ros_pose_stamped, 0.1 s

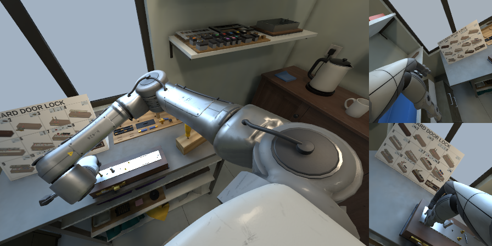R 550 79 88, 14 4 -99, 96 -23 13, 0, tips 18 42 122, 19 60 124, 7 47 73, -11 45 65. L 405 514 466, 0 0 -100, -100 0 0, 104, tips 9 10 133, 25 -112 135, 7 -113 135, -11 -113 131. Base. Head -39 46. Camera 117 -47 663, 54 -44 -72, -63 -78 0
right_pose: {position: {x: 0.5497, y: 0.0790, z: 0.0879}, orientation: {x: 0.783, y: 0.618, z: 0.069, w: 0.026}}
right_gripper: {position: 0.0000}
right_thumb: {thumb_x: 0.0182, thumb_y: 0.0420, thumb_z: 0.1224}
right_index: {index_x: 0.0194, index_y: 0.0597, index_z: 0.1242}
right_middle: {middle_x: 0.0069, middle_y: 0.0471, middle_z: 0.0733}
right_ring: {ring_x: -0.0106, ring_y: 0.0451, ring_z: 0.0647}
left_pose: {position: {x: 0.4049, y: 0.5140, z: 0.4659}, orientation: {x: 0.707, y: -0.707, z: 0.000, w: 0.001}}
left_gripper: {position: 0.1037}
left_thumb: {thumb_x: 0.0088, thumb_y: 0.0099, thumb_z: 0.1331}
left_index: {index_x: 0.0249, index_y: -0.1125, index_z: 0.1348}
left_middle: {middle_x: 0.0065, middle_y: -0.1126, middle_z: 0.1353}
left_ring: {ring_x: -0.0114, ring_y: -0.1133, ring_z: 0.1313}
base: {forward: 0.0000, left: 0.0000, turn_left: 0.000}
head: {pan: -0.678, tilt: 0.800}

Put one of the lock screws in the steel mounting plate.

right_pose: {position: {x: 0.5499, y: 0.0789, z: 0.0875}, orientation: {x: 0.783, y: 0.618, z: 0.069, w: 0.026}}
right_thumb: {thumb_x: 0.0181, thumb_y: 0.0454, thumb_z: 0.1206}
right_index: {index_x: 0.0200, index_y: 0.0560, index_z: 0.1225}
right_middle: {middle_x: 0.0068, middle_y: 0.0472, middle_z: 0.0735}
right_ring: {ring_x: -0.0105, ring_y: 0.0443, ring_z: 0.0644}
left_pose: {position: {x: 0.4049, y: 0.5139, z: 0.4660}, orientation: {x: 0.707, y: -0.707, z: 0.000, w: 0.002}}
base: {forward: 0.0000, left: -0.0001, turn_left: 0.000}
